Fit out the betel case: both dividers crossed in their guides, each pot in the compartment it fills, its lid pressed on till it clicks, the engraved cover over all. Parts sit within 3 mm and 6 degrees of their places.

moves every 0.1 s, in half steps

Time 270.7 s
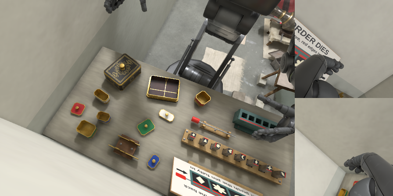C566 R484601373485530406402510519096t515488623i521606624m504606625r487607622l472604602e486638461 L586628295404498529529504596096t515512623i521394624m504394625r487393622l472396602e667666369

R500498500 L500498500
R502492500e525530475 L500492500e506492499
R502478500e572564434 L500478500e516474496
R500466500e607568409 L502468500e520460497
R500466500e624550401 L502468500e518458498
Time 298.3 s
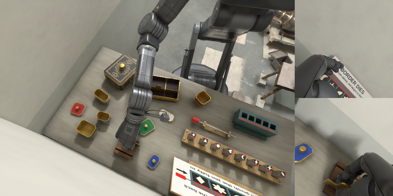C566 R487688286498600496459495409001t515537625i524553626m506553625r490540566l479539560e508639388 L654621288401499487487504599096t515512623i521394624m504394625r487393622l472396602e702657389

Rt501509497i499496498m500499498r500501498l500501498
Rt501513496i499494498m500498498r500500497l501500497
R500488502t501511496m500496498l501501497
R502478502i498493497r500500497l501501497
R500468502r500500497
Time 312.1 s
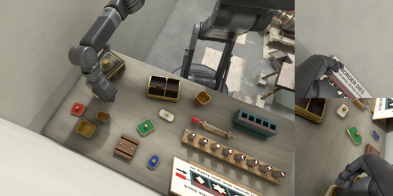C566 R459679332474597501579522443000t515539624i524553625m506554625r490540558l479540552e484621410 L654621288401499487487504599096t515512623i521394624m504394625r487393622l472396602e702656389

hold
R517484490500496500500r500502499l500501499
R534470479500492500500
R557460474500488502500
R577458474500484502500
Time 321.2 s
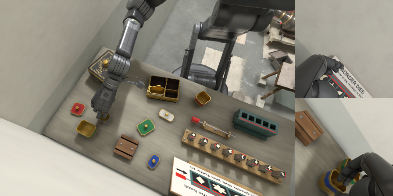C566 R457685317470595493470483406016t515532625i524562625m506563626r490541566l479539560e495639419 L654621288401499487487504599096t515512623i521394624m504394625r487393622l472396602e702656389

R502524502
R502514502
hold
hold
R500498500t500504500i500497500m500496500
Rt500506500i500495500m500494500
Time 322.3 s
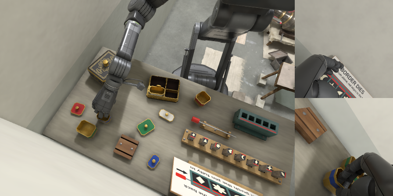C566 R458687317470595493470483406000t515539625i524554626m507554627r490541566l479539560e496640419 L654621288401499487487504599096t515512623i521394624m504394625r487393622l472396602e702656389

R500488500t501507498i499498499m499497498l500500499
R500478500t501511496i499497498m499495497r500500497l500500497
R500466500t501514495i499496498m499494497
R502464500i499495498r500500497
R502468500i498494498m500493496r500500497l501501498
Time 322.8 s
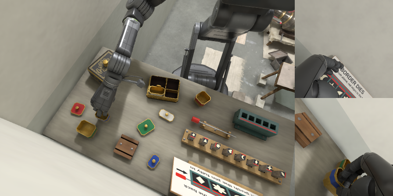C566 R458681317470595493470483406000t515541624i524554625m506554626r490540563l479539557e495639420 L654621288401499487487504599096t515512623i521394624m504394625r487393622l472396602e702656389

R500474502l501501498
Rr500500497l501501498
R502494500r499500497l500500498
hold
Rt501512496m499493497r500501497l500500498
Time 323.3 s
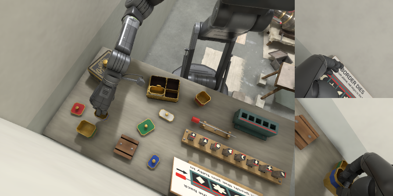C566 R457679317470595493470483406000t515541624i523554626m507554626r490540559l479540554e494638420 L654621288401499487487504599096t515512623i521394624m504394625r487393622l472396602e702656389

R506496501
R521488507500498500500
R543480517500496500500r499501499l500501499
R566470526498494500500
R583464532498494500500
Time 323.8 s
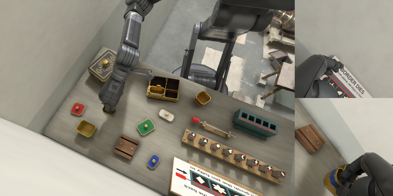C566 R468674321470595491473482405000t515540624i523554626m506554626r490542557l478541552e494638425 L654621288401499487487504599096t515512623i521394624m504394625r487393622l472396602e702656389

R591468534500492500500r500501499l500501499
R595474536500492498500
R599484535500492498500
R597492536500492500500
R600496537500492500500
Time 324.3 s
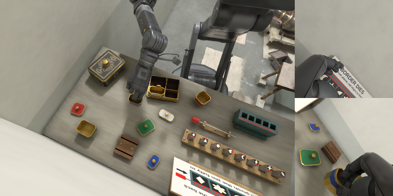C566 R495669331471595488480481404000t515540624i523554626m506553626r490543556l478542551e497641435 L654621288401499487487504599096t515512623i521394624m504394625r487393622l472396602e702656389

R597498536500492498500
R597504536500492498500
R600506537500492498500
R599508535498492498500
R593510534498492500500
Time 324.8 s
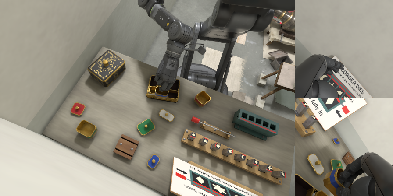C566 R522671341474595484487480403000t515540624i523554626m506553626r490543556l478542551e506648442 L654621288401499487487504599096t515512623i521394624m504394625r487393622l472396602e702656389

R581518530500494500500
R561524520500496498500
R534532510
R508532503500498500500
R500518500
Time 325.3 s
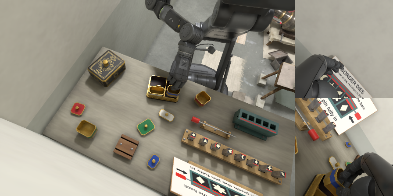C566 R533678345474595483490480403000t515540624i523554626m506553626r490543556l478542551e515653446 L654621288401498487487504599096t515512623i521394624m504394625r487393622l472396602e702656389

hold
hold
Rt500512496r500501500
hold
hold
R498500498
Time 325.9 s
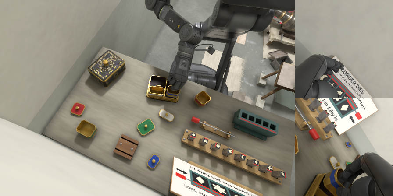C566 R533678345474595483490480403000t515540625i523554625m506553626r490543556l478542551e515653447 L654621288401499487487504599096t515512623i521394624m504394625r487393622l472396602e702656389

hold
R498500498
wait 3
R498502502500498502500
R497506504
R496510503
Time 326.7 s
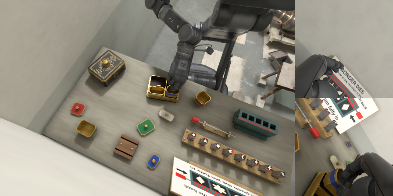C566 R532679345474595483491480403000t515540625i523554625m506553626r490543556l478542551e514652447 L654621288401499487487504599096t515512623i521394624m504394625r487393622l472396602e702656389

R498510500500500502500
R500510500
R500512500
R500512500
R500510500
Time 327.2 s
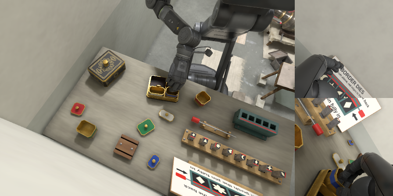C566 R532683345473595483491480402000t515540625i523554625m506553626r490543556l478542551e515652449 L654621288401498487487504599096t515512623i521394624m504394625r487393622l472396602e702656389

R500508498
R500510498
R500510498
R500510500
R500510500
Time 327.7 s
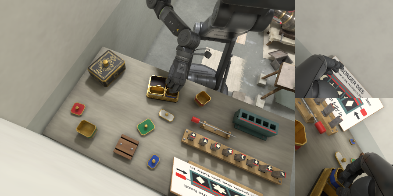C566 R532686345473595483491480403000t515540625i523554625m506553626r490543556l478542551e516653449 L654621288401499487487504599096t515512623i521394624m504394625r487393622l472396602e702656389

R500510500
R498510500
R498510498
R498514500
R500498500
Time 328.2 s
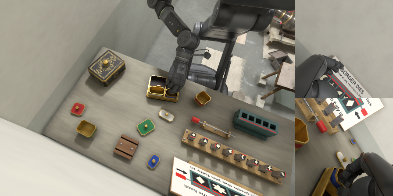C566 R532687345472594482491479403000t514541624i523554626m506554626r490543556l478542551e517653450 L654621288401498487487504599096t515512623i521394624m504394625r487393622l472396602e702656389

hold
R497500496
hold
hold
hold
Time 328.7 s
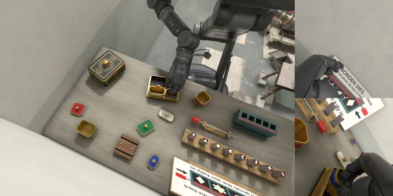C566 R532687345473595483491480403000t514540624i523554626m506554626r490543556l478542551e516653450 L654621288401498487487504599096t515512623i521394624m504394625r487393622l472396602e702656389

Rt500506498i500497499m500496498
Rt500499500i500499500m500499500
Ri500501500m500501500
Rt500499500i499502500m500502500
Rt500498500i500503500m500503500
Rt500497500i500503500m500503500
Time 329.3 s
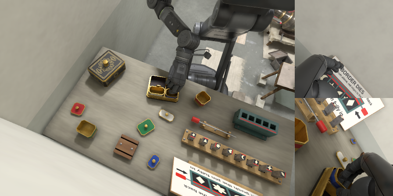C566 R532687345473595483491480403003t514539625i523557626m507556626r490543556l478542551e516653450 L654621288401498487487504599096t515512623i521394624m504394625r487393622l472396602e702656389

Rt500493500i500505500m500506500r500498503l501498502
Rt501493500i500503500r500499503l500499502
Rt501496500m500503499r500498507l500499504
Rt501499500m500500499r500500504l500499503
R498490498i501500500r500499502l501498504
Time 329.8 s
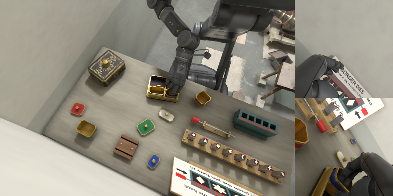C566 R532687345473595483491480403014t515532625i523560626m507561625r490541562l478541555e516653450 L654621288401499487487504599096t515512623i521394624m504394625r487393622l472396602e702656389

R494472497t500501500r500500502l501498503
R474462487500502500500t500499500i500502500m500501500l501499504
R449466476500506500500i500502500r500500502l500500502
R427470467498510500500r500500502
R416472461496510501500m500501500l500500501
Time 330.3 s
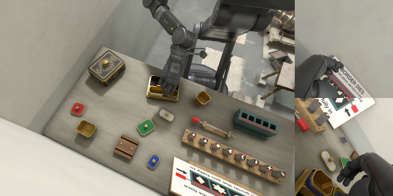C566 R521679341472594483487479403016t515531625i524562626m507562625r490541564l479539559e510651445 L654621288401498487487504599096t515512623i521394624m504394625r487393622l472396602e702656389

R412476459496510501500
R410480459498512500500r500499501
R410484459496512501500
R410490459496510501500e472480471
R412496461496510503500e474482469
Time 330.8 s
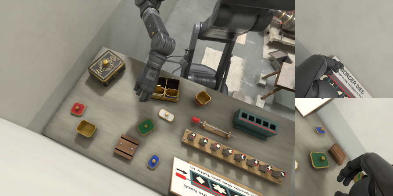C566 R499674331470594483478476405016t515531624i524562626m507563625r490540566l479539560e502646437 L654621288401499487487504599096t515512623i521394624m504394625r487393622l472396602e702656389

R410496461496512503500
R412498461496510501500
R410498459496510501500
R412502459496510503500
R412502459496510503500
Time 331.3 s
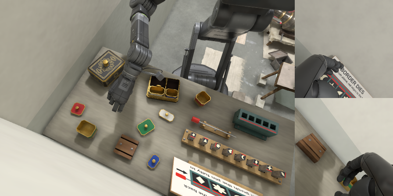C566 R472674318467593484468473409017t515531624i524562626m507563625r490540566l479539560e497642427 L654621288401499487487504599096t515512623i521394624m504394625r487393622l472396602e702657389

R412504461496512503500
R412506461496512503500
R416510461496510503500
R420510462496508503500
R442514471498506502500
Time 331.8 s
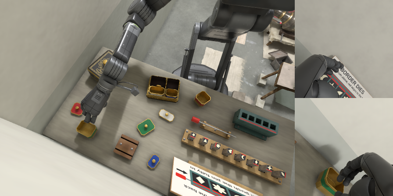C566 R447677308465592485459470414017t515531624i524562626m507563625r490540566l479539560e496639411 L654621288401499487487504599096t515512623i521394624m504394625r487393622l472396602e702657389

R468520484498504502500
R489518493
hold
R502500502
hold
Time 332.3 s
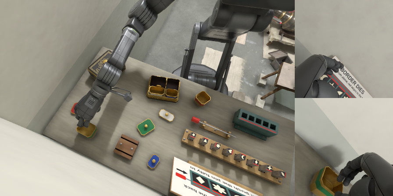C566 R443680305464592485458469415017t515531624i524562626m507563625r490540566l479539560e497639407 L654621288401499487487504599096t515512623i521394624m504394625r487393622l472396602e702657389

hold
hold
hold
R504496501
hold
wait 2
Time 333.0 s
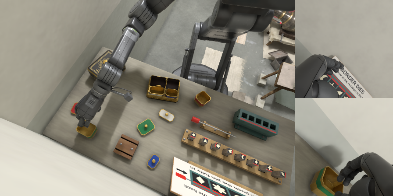C566 R443680305464592485458469414017t515531624i524562626m507563625r490540566l479539560e498639407 L654621288401499487487504599096t515512623i521394624m504394625r487393622l472396602e702657389

R502514502500502500500
R502530502
R502534500
R500526500
R502514500
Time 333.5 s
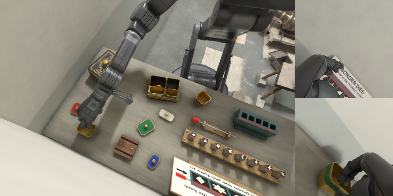C566 R443687305464592485457469415017t515531624i524562626m507563625r490540566l479539560e500641406 L654621288401499487487504599096t515512623i521394624m504394625r487393622l472396602e702657389

hold
hold
Rt500503500i500496500m500497500
Rt500505500i500494500m500495500
Rt500505500i500494500m500495500
Rt500505500i500493500m500495500
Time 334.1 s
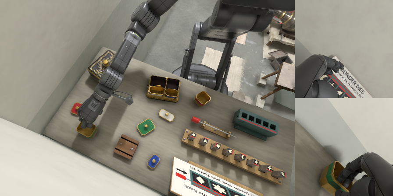C566 R443687305464592485457469415008t515535625i524557626m507558625r490540566l479539560e500641405 L654621288401499487487504599096t515512623i521394624m504394625r487393622l472396602e702657389

Rt500505500i500493500m500495500
Rt500505500m500495500
R500496502m500497500
R500488502t501505498i499495498m499498499
R500478502t501510496i498494497m499497497r500500498l500501498
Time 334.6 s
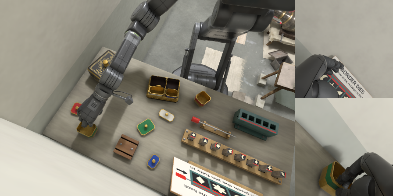C566 R443687306464592485457469415001t515538625i524553626m507555626r490540566l479539560e500641406 L654621288401499487487504599096t515512623i521394624m504394625r487393622l472396602e702657389

R502468500t502513495i498493497m499495496r500500497l501500497
R502464500i498495498r500500497l501501497
R502466500t502511496m500494497r500500497l501501497
R500472500r500500497
R502484502i499493497r500500497l500500498
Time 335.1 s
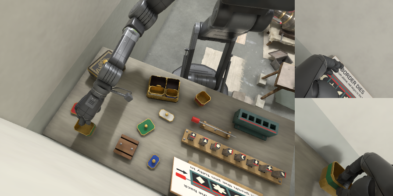C566 R443679305464592485457469415000t515539624i524552626m506555625r490540562l479540555e498639407 L654621288401499487487504599096t515512623i521394624m504394625r487393622l472396602e702657389

Rr500500497l500500498
hold
Ri498494498r500501497l500501498
R502494502
R511480507
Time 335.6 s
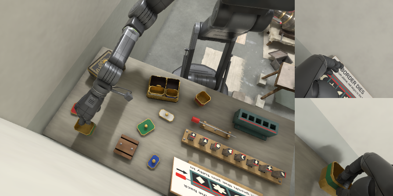C566 R443679306464592485457469415000t515539624i524552626m507555625r490541557l479541552e497639407 L654621288401499487487504599096t515512623i521394624m504394625r487393622l472396602e702657389

R524466517500498500500r499501499l500501498
R543458535498494500500
R559458549498492500500
R570472557498494500500r500502499
R579484560498494500500
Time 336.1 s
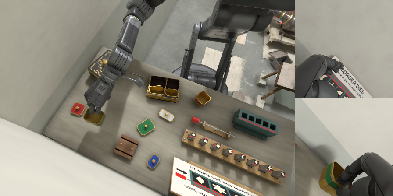C566 R455670315464592482462468413000t515539624i524552626m507555625r490542556l478542551e495640423 L654621288401499488487504599096t515512623i521394624m504394625r487393622l472396602e702657389

R581494562500494500500e508506576
R581498562500494500500e512506573
R581500564500494500500e520508572
R581500564498494500500e525510569
R581498562498494500500
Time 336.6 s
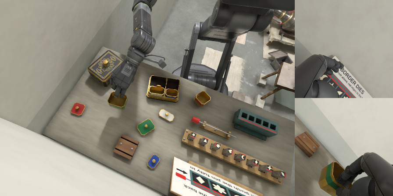C566 R477669332465591478467466412000t515539624i524552626m507555625r490543556l478542551e500642443 L654621288401499487487504599096t515512623i521394624m504394625r487393622l472396602e702656389

R581500562500494500500
R581500564500494500500
R579500562498494500500
R579500560500494500500
R579502560500494500500
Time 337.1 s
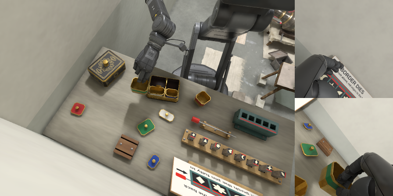C566 R499669350466591475472465411000t515539624i524552626m507555625r490543556l478542551e511644461 L654621288401499487487504599096t515512623i521394624m504394625r487393622l472396602e702656389

R579506560500494500500
R574510557498494500500e559492565
R560520545498494500500e554490555
R543532533500496500500e548492542
R520536516
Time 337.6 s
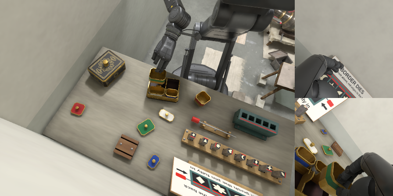C566 R517673364467590472477463410000t515539624i524552626m507555625r490543556l478542551e526643477 L654621288401498487487504599096t515512623i521394624m504394625r487393622l472396602e702657389

R506534503
R500520498
hold
hold
R500498498
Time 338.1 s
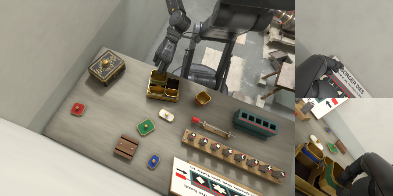C566 R518678364467590472477464410000t515539624i524551626m507555625r490543556l478542551e529643478 L654621288401498487487504599096t515512623i521394624m504394625r487393622l472396602e702656389

hold
hold
R497500496
R497500494
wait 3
R500500498
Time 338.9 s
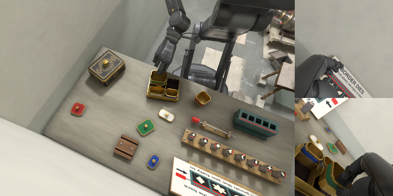C566 R517678364467590472477464410000t515539624i524551626m507555625r490543556l478542551e529644477 L654621288401498487487504599096t515512623i521394624m504394625r487393622l472396602e702656389

R501504494500498500500
R503508492
R501508494
R500508498
R500510500
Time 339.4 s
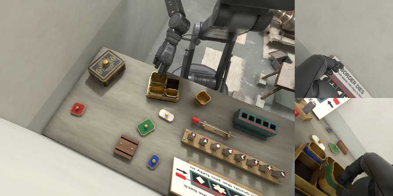C566 R518680363467590472478464409000t515539624i524551626m507555625r490543556l478542551e529644477 L654621288401498487487504599096t515512623i521394624m504394625r487393622l472396602e702656389

R500512500
R500510498
R500510498
R500510498
R500510498t503511496
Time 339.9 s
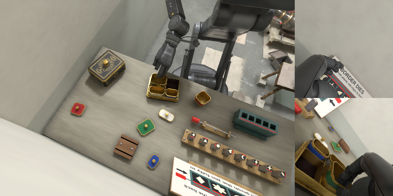C566 R518683363467590472478464409000t515539624i524551626m507555625r490543556l478542551e531645477 L654621288401498487487504599096t515512623i521394624m504394625r487393622l472396602e702656389

R500510498
R500510498
R500510498
R500510498
R500510498
